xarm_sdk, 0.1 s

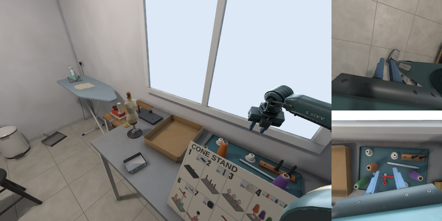R 433 -581 1064, 25 -25 -94, -69 -72 1, 34. L 61 353 487, 21 -1 -98, 49 -86 12, 15. Base. Camera 115 -30 1450, 81 -28 -51, -33 -95 0
right.set_servo_cartesian([432.5, -581.1, 1064.0, 179.5, -20.3, -43.4])
right.set_gripper_position(263)
left.set_servo_cartesian([60.6, 353.0, 486.8, 173.1, -10.4, 30.9])
left.set_gripper_position(116)
base.move(0.0, 0.0, 0.0)

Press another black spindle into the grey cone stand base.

right.set_servo_cartesian([432.6, -580.8, 1064.3, 179.4, -20.3, -43.4])
left.set_servo_cartesian([60.6, 353.1, 486.7, 173.1, -10.3, 30.9])
base.move(-45.9, -23.0, -2.5)
